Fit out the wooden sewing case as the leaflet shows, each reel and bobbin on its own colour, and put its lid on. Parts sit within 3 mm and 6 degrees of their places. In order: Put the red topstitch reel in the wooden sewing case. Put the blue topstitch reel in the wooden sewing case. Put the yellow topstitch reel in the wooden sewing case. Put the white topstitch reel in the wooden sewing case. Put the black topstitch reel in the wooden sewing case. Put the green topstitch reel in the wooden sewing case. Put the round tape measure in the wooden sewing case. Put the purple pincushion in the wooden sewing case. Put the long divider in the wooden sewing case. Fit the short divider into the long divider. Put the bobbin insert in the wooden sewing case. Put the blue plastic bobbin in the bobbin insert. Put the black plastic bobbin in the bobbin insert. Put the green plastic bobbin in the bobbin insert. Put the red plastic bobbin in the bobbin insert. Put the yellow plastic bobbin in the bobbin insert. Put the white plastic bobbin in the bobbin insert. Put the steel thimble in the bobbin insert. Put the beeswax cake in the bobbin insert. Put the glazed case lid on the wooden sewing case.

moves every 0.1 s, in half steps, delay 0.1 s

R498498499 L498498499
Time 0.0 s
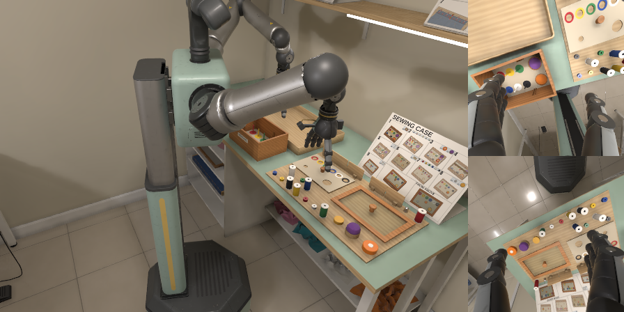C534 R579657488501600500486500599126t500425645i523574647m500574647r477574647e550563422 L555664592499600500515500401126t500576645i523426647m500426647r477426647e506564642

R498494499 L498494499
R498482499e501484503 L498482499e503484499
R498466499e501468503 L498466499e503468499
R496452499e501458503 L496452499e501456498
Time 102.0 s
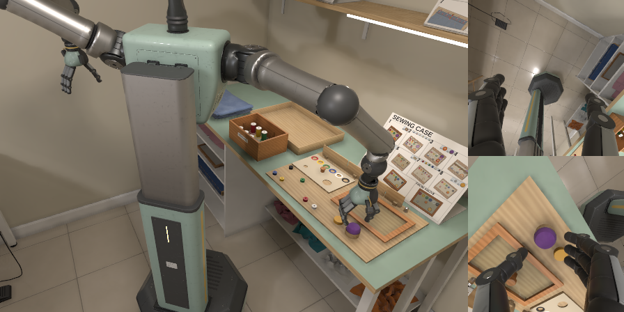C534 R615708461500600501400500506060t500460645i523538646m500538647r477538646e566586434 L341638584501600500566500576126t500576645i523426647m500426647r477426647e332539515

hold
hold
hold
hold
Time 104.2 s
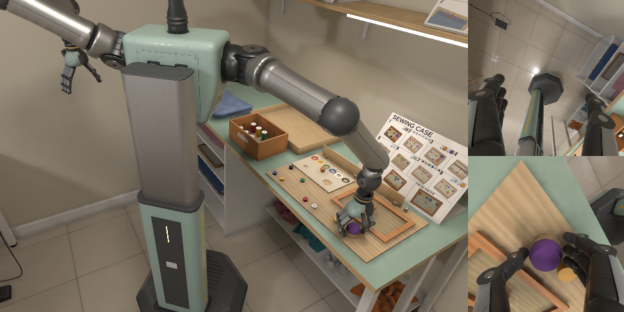C534 R615722462500600500400500506056t500462645i523536646m500536647r477536646e569595437 L341638584501600500565500576126t500576645i523426647m500426647r477426647e332539515

Rt500505500i500495500m500495500r500495500
Rt500501500i500500501m500499500r500500501
Rt500504499i500499500m500498499r500499500
Rt500505499m500497499
R498488499t500506499i500497499m500495499r500497499
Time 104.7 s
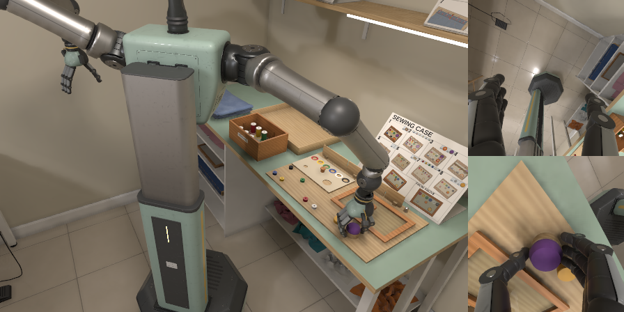C534 R615722462500600500400500506050t500466645i523532647m500533647r477532647e569595437 L341638584501600500565500576126t500576645i523426647m500426647r477426647e332539515

R499468502
R500446506e487468489
R497424514m500494499e482456485
R495416526i500499500e484456485
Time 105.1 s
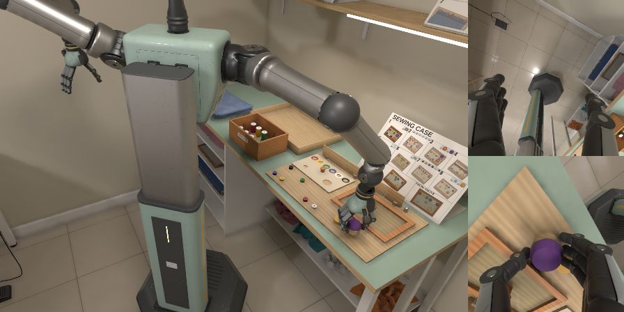C534 R615717462500600500400500506048t500467645i523530646m500533647r477530646e568591436 L341638584501600500565500576126t500576645i523426647m500426647r477426647e332538515

R494418545501502498500m500493499r500499500
R493428564499504497500
R490444577499504497500
R489460592500504496500e520496514
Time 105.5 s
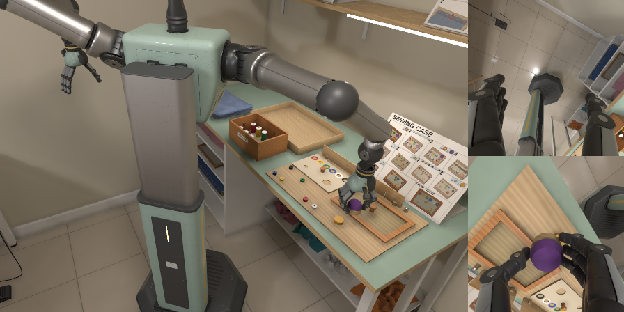C534 R613698471502600500400502507048t500468645i523529646m500533647r477529646e565582434 L341638584501600500566500576126t500576645i523426647m500426647r477426647e332538515

R489472603500504496500e532510523
R487484608500506496500e546518537
R487494608500506494500e555518546
R484498610500506494500e562516556
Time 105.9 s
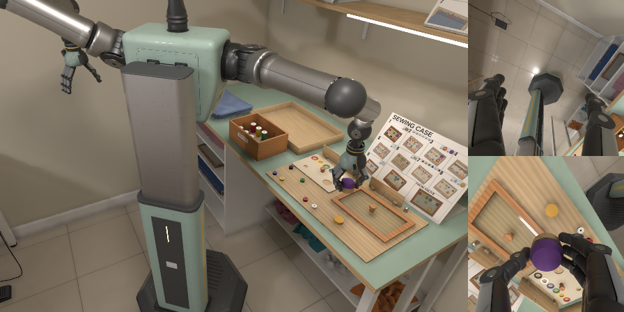C534 R611692492505600499401505511048t500468645i523529646m500533647r477528646e572583439 L341638584501600500566500576126t500576645i523426647m500426647r477426647e332538515

R484498605500506496500e563512566
R479500607500506496500e564516575
R473500605498506493500e564512586
R470500602498506493500e560510591
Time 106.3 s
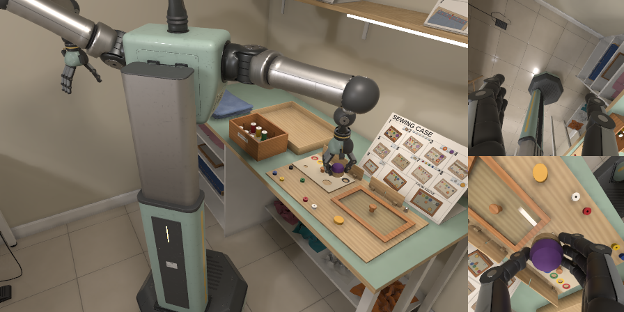C534 R607691516510600499402510516048t500468645i523529646m500533647r477528646e586587453 L341638584501600500565500576126t500576645i523426647m500426647r477426647e332538515

R466498602500506496500e554510600
R462498601500506496500
R458500600498506493500
R453498596498506493500
